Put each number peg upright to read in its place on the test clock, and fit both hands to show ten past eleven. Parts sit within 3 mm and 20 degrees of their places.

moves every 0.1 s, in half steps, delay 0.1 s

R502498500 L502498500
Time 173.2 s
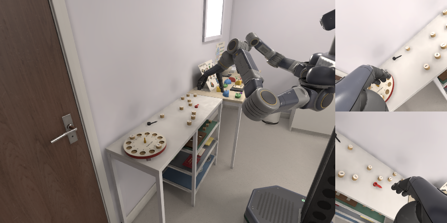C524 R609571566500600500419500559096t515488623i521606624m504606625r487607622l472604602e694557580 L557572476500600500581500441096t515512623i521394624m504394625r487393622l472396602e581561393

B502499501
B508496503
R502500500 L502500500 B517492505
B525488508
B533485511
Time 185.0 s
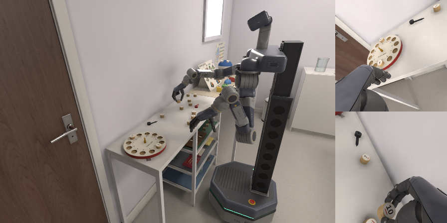C524 R518633593500600500400500491023t515526624i524565626m506564625r490542556l478542551e609594638 L545623458500600500597500476096t515512623i521394624m504394625r487393622l472396602e606637462

R451498407500496500500e432486436
R451498407e435486429
R453498407500496502500e441484427
R453498407e448484422
R453498409500496502500e451482413
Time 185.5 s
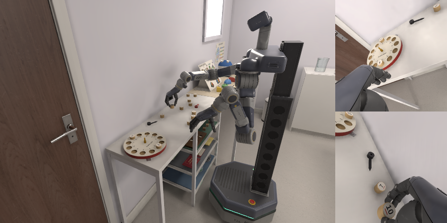C524 R504633567501600500401501488023t515527624i524565626m506565625r490543556l478542551e591589620 L545623458500600500597500476096t515512623i521394624m504394625r487393622l472396602e606637461

R453498409e457478407
R455498413500496502500
R458498418
R466498432498498502500
R476498451498498502500
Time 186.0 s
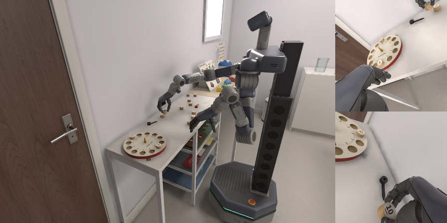C524 R491633543501600500401501485023t515527624i524565626m506565625r490543556l478542551e580584594 L545623458500600500597500476096t515512623i521394624m504394625r487393622l472396602e606637461

R485498472
R495498489
hold
hold
hold
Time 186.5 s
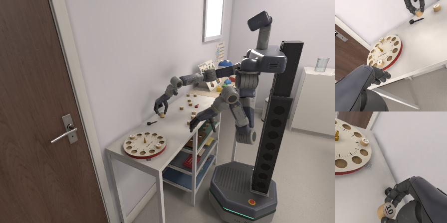C524 R487633535500600500401500484023t515527624i524565626m506565625r490543556l478542551e579582583 L545623458500600500597500476096t515512623i521394624m504394625r487393622l472396602e606637461

hold
hold
hold
R502498504
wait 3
B500502500
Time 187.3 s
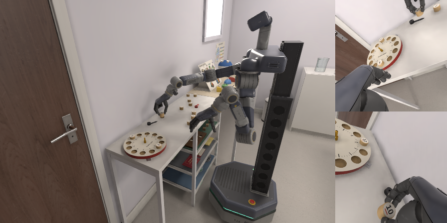C524 R486633535500600500401500484023t515527624i524565626m506565625r490543556l478542551e579582583 L545623458500600500597500476096t515512623i521394624m504394625r487393622l472396602e606637461

B501507500
R504498500 B502516500
B503526500
B503535500
B504542501
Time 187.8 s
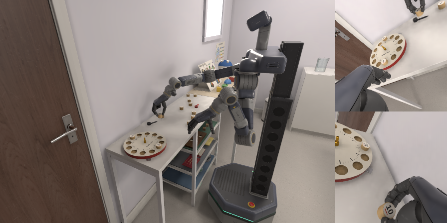C524 R482633529500600499401499484023t515527624i524565626m506565625r490543556l478542551e575582578 L541623451499600499597500476096t515512623i521394624m504394625r487393622l472396602e603637456

R502498496502500500500 B505548501
B505553500
B505557500
B506559501
B507561501
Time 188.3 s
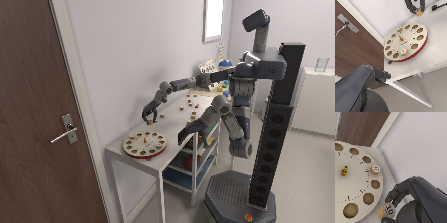C524 R468633503500600500401500483023t515527624i524565626m506565625r490543556l478542551e561582554 L527623426500600500597500477096t515512623i521394624m504394625r487393622l472396602e589637432

B506561500
B506559500
B506556500
B505553501
B504548501
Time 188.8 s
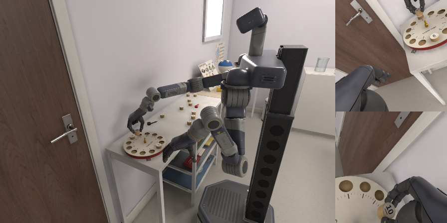C524 R450633475500600500401500483023t515527624i524565626m506565625r490543556l478542551e544582526 L510623398500600500597500477096t515512623i521394624m504394625r487393622l472396602e572637404

Rt505533487 B504541500
B504533500
R505498505 B503525500
B502516500
B500507500
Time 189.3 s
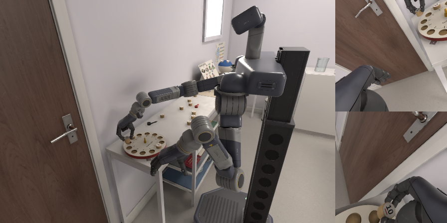C524 R440633458500600500401500483023t516526624i524565626m506564625r490543556l478542551e533582508 L500623381500600500597500477096t515512623i521394624m504394625r487393622l472396602e561637386

hold
hold
hold
hold
R502518502
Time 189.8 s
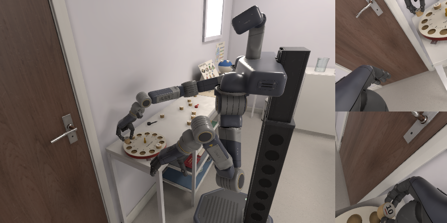C524 R441633458500600500401500483023t516526624i524565626m506564625r490543556l478542551e532582506 L500623381500600500597500477096t515512623i521394624m504394625r487393622l472396602e561637385

R507536507
R509544509
R507540507
R505524505
R504506502
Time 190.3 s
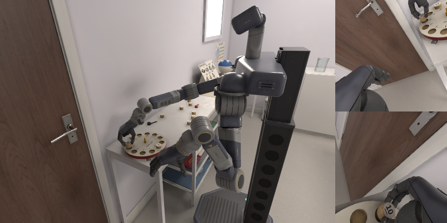C524 R441643459500600500401500483023t516526624i524565626m506564625r490543556l478542551e533587506 L500623380500600500597500477096t515512623i521394624m504394625r487393622l472396602e561637384

hold
hold
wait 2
R504500503496502500500
R505504505492502499500
R503508508492502499500
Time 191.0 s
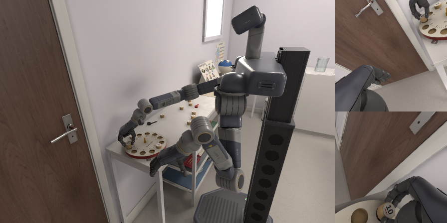C524 R442643459500600497401500484023t516526624i524565626m506564625r490543556l478542551e534588508 L500623380500600500597500477096t515512623i521394624m504394625r487393622l472396602e561637384

R503510506
R504510502
R504508500
R504510500
R502510502
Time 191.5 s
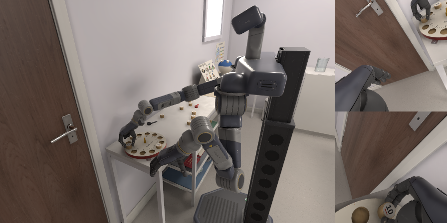C524 R442645460500600496401500485023t516526624i524565626m506564625r490543556l478542551e534589508 L500623380500600500597500477096t515512623i521394624m504394625r487393622l472396602e561637384

R502512502
R504512502
R504512502
R504516502
R504516502
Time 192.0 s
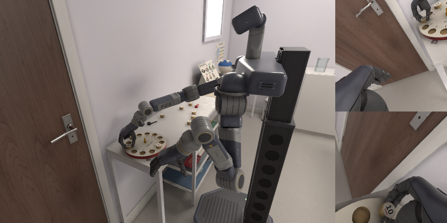C524 R441647460500600495401499484023t516526624i524565626m506564625r490543556l478542551e534589508 L500623380500600500597500477096t515512623i521394624m504394625r487393622l472396602e561637384

R504518503i497478491m499487495
R504522503
R504526502
R504526502
R502500502500500500500t503535486i495482494m500487494
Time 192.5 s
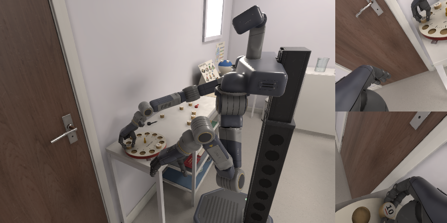C524 R441647460499600495401499485022t516526624i526563625m505563624r490543556l478542551e534589507 L500623380499600500597500477096t515512623i521394624m504394625r487393622l472396602e561637385

R504500502
R502502502500500500500
R504500502
hold
hold
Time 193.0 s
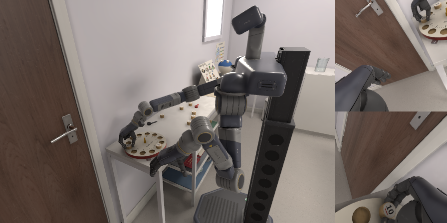C524 R441647459500600495401499485023t515526624i524564626m505563624r490543556l478542551e534590508 L500623380500600500597500477096t515512623i521394624m504394625r487393622l472396602e561637384

R504500503t502523493i498487496m501491496
R504498503502500498500t500506499i499497499m500498499
R504498502t500499500i500501500m500501500
R504494502t500498500i499502500m499502500
R504482502502500502500t500497500i500503500m500503500
R506466501504500502500t500495500i500506500m500505500r500500501l500500501
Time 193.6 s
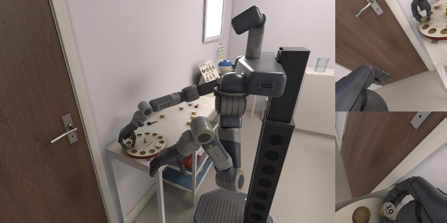C524 R442647460501600496401500485027t515524624i525567626m505566625r490543556l478542551e534589507 L500623380500600500597500477096t515512623i521394624m504394625r487393622l472396602e561637384

R513452508504502500500t500491500i499512499m501512500r500499504l500499504
R522444517504506500500t500493500i499510499m501509500r500497505l501497504
R545454539504514500500t500496500i499505499r500498506l500499504
R567470558502518500500r500500504e519508594
R579486569502520500500i500499500r500500504l500500502e528516595
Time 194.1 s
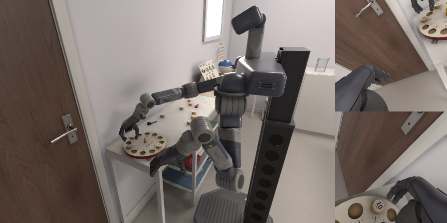C524 R447635464500600500400500490046t515516624i524579625m506577625r490540561l478539555e534587517 L500623380500600500597500477096t515512623i521394624m504394625r487393622l472396602e561637384

R581496571500522500500r500500502e535520586
R581500569500524498500r500500502l500500502
R581500569500522498500r500500502l500500502
R581500569500522498500
R581500571500522498500e550518562
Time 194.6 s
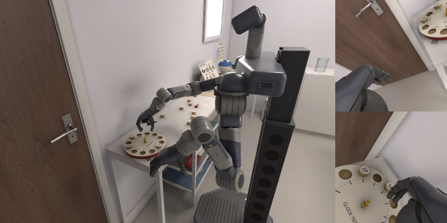C524 R468633483500600500401500511046t515516624i524578625m506577625r490541565l478540557e545593541 L500623380500600500597500477096t515512623i521394624m504394625r487393622l472396602e561637385

R581500571500522498500l501500501e551516558
R581500569502522498500e555518552
R581500569502522498500e558520547
R579500569500522498500e564518545
R579502569500522498500e568518542
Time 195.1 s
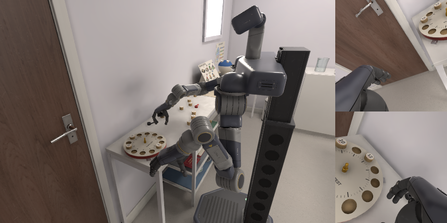C524 R489633502500600500405499531046t515516624i524578625m506577625r490540566l479540559e560599556 L500623380500600500597500477096t515512623i521394624m504394625r487393622l472396602e561637384

R579500571500522498500e571516538
R581500571500522498500e577516535
R579500569502522500500e580514531
R579500569502522500500e586512526
R579500569500522498500e591510523
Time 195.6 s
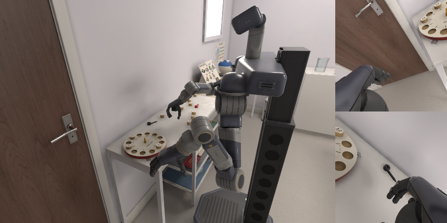C524 R510633521499600500414499550046t515516624i524578625m506577625r490540566l479540559e581603567 L500623381500600500597500477096t515512623i521394624m504394625r487393622l472396602e561637384

R579500569500522498500e595506517
R579500567500522498500e600502510
R579502567500522498500e607500503
R579506567500522500500e610498493
R570514562502520500500e607498487
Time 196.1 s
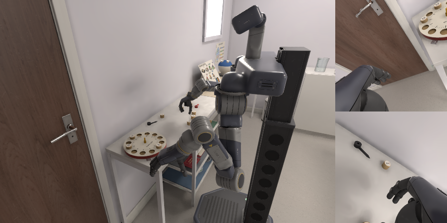C524 R532633540500600500426500567046t515516624i524578625m506577625r490540566l479540559e609605571 L500623381500600500597500477096t515512623i521394624m504394625r487393622l472396602e561637385

R559522551502516500500
R540528533500512498500
R522530517
R509520507500502500500
hold
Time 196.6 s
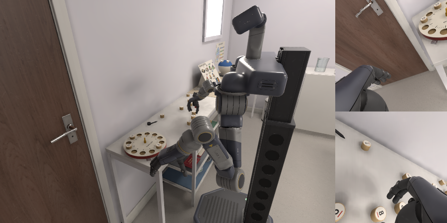C524 R545640552501600500436500577046t515516624i524578625m506577625r490540566l479540559e631605566 L500623381500600500597500477096t515512623i521394624m504394625r487393622l472396602e561637384

R502500500
hold
R502502500t500504500i500496500m501497500
R500514500t500505500m501496500
R498528498t500505500i500496500
R500534498t500504500i500496500m500496500
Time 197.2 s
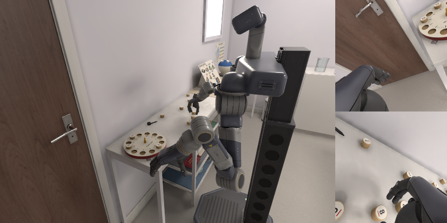C524 R545643552500600500436500577040t515519624i524574625m507574625r490540566l479540559e633606565 L500623381500600500597500477096t515512623i521394624m504394625r487393622l472396602e561637384

R500532498t500504500i500496500m500496500
R502520500t500504500i500496500
R502508500t500504500i500496500m500496500
R502502500t500504500i500496500m500496500
Rt500504500i500496500
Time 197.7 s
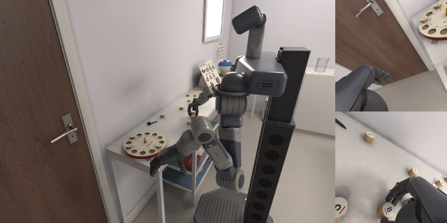C524 R545649552500600500436500577029t515525624i524569625m507568625r490540566l479540559e634607563 L500623381500600500597500477096t515512623i521394624m504394625r487393622l472396602e561637384

Rt499500500i500501500m500501500
R502496498t501513497i499495499m499496499r500500499
R502486498t502525492i498489497m499489496r500500497l500500498
R500472498t504534486i498483494m499484493e489490511
R500456496t503531487i498482494r500500497l501500497
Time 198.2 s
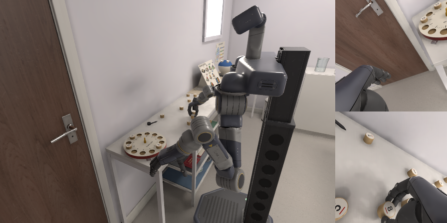C524 R545647552500600500436500577024t515528624i523568625m506567625r490540564l479540558e634607563 L500623381500600500597500477096t515512623i521394624m504394625r487393622l472396602e561637384

R495444491500498500500t503532487i498481494m500483493r500500497
R478444468500490500500l501501498
R459452446500484500500r500500497l500500498e409500527
R445470428500480500500l500500498e388500524
R438486421500478500500r500500497l500500498e381502512
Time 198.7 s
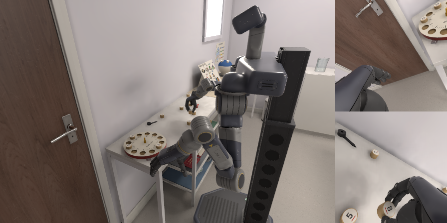C524 R538634544500600500430500571023t515528624i525567625m506566625r490540560l479540555e620606569 L500623381500600500597500477096t515512623i521394624m504394625r487393622l472396602e561637385

R438494417500476500500e383504500
R438498417500476500500r500501498l500501498e390502489
R438498417500476500500e395500480
R438498417500476502500e400496474
R438500417500476502500r499501499l500501499e408494469
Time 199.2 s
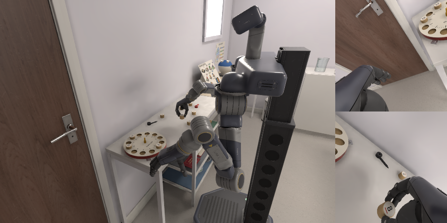C524 R520633521501600500416501554023t515528624i525567625m506566625r490541558l479541552e589606568 L500623381500600500597500477096t515512623i521394624m504394625r487393622l472396602e561637384

R438500417500476500500e413490464
R438500417498476500500e419488461
R438500417498476502500t504532486r500501499e427486458
R440498417500476502500e430486454
R440498417500476502500e436484451
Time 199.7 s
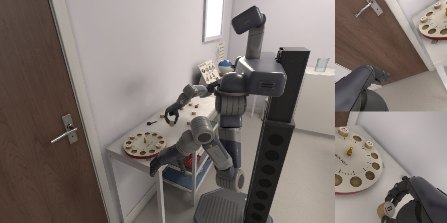C524 R503633498501600500406501533023t515529624i525567625m507566625r490542556l478542551e565603558 L500623380500600500597500477096t515512623i521394624m504394625r487393622l472396602e561637384

R438500419498476502500e442482451
R438498419498476502500e445480448
R438498419498476502500e449480446
R438498421500476502500e453480441
R438500421500476500500e456480439
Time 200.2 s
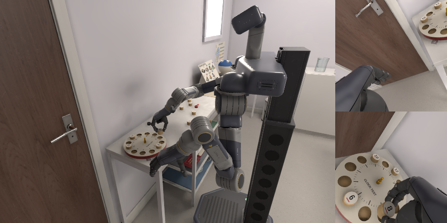C524 R483633473501600501400501509023t515529624i525567625m507566625r490542556l478542551e545596539 L500623380500600500597500477096t515512623i521394624m504394625r487393622l472396602e561637385

R438500419498476500500e460478436
R438502421498476502500e466480434
R438506423498476502500e471482429
R445518432498480502500e478488432
R455530447498484502500
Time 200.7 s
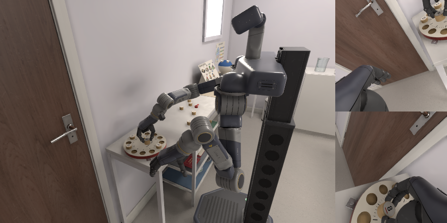C524 R468634453501600500401501488023t515529624i525567625m507566625r490542556l478542551e537592524 L500623380500600500597500477096t515512623i521394624m504394625r487393622l472396602e561637385

R474538471500490502500t505532487i496481494r500501499
R493538493
R500524504
hold
hold
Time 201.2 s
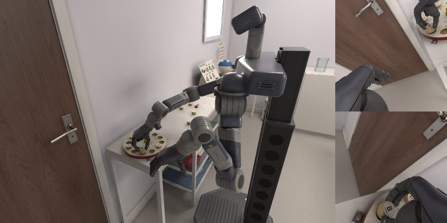C524 R463642447501600500402501483023t517528624i523568625m506566625r490543556l478542551e536593515 L500623380500600500597500477096t515512623i521394624m504394625r487393622l472396602e561637384

hold
hold
R504504502500496502500
R504508503498492502500t502532487m499485493
R504510503498494500500
R502508502
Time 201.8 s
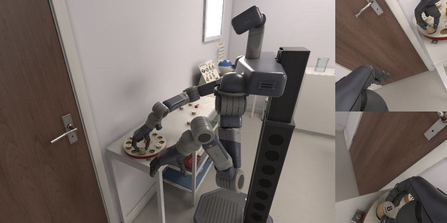C524 R463644447500600500402500480023t517528624i523568625m506566625r490543556l478542551e537594516 L500623380500600500597500477096t515512623i521394624m504394625r487393622l472396602e561637384

R502508500
R502510500
R502514502
R502516502
R502514502
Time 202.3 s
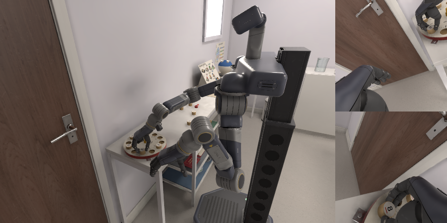C524 R463645447500600499402500479023t516528624i523567625m505565624r490543556l478542551e537595516 L500623380500600500597500477096t515512623i521394624m504394625r487393622l472396602e561637384

R502516502
R502518502t501532487m500485494
R504520502
R504520502
R504520502502500498500
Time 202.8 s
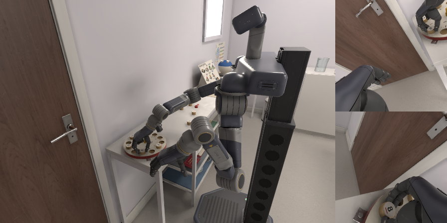C524 R463647447499600499402499479023t516528624i523567625m505565624r490543556l478542551e537596516 L500623380500600500597500477096t515512623i521394624m504394625r487393622l472396602e561637384

R504524502
R504526502
R504528503t504533486i499483494
R500500502500500500500
R502500502
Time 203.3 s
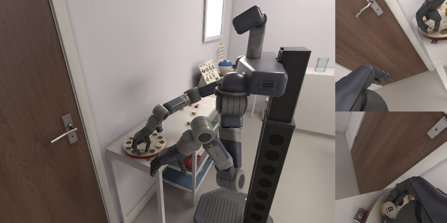C524 R463647447499600499402499479023t515528624i523567625m505565624r490543556l478542551e537596515 L500623380499600500597501477096t515512623i521394624m504394625r487393622l472396602e561637384

hold
hold
hold
hold
R504500502502500498500t502523493i498489497m500491497
